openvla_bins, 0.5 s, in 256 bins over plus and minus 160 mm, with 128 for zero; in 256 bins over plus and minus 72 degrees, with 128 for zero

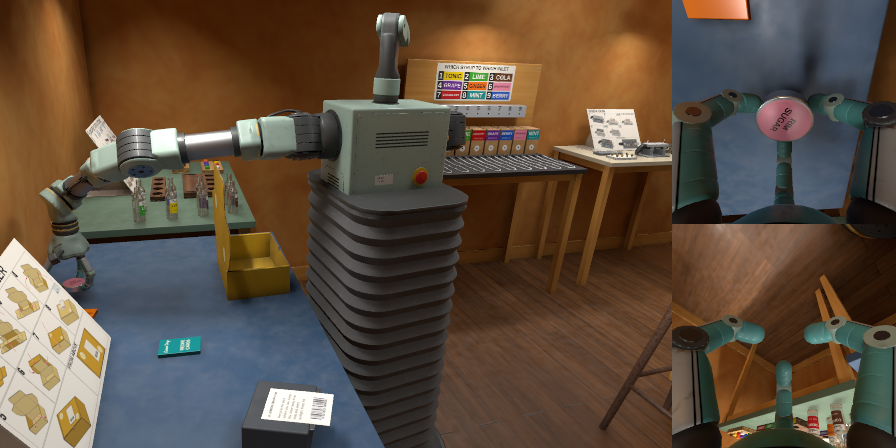R 23 -108 1796, -10 88 46, -85 17 -51, 44, tips 0 -30 133, 26 15 132, -26 15 133. L -687 160 1268, -4 94 35, -79 18 -59, 52, tips 0 35 141, 29 -16 140, -29 -17 141. Base. Camera 660, 5 -94 -35

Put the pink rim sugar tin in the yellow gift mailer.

129 128 128 128 128 128 78 128 128 128 128 128 128 128 128 128 129 125 127 128 128 128 67 128 128 128 128 128 128 128 128 128 128 128 128
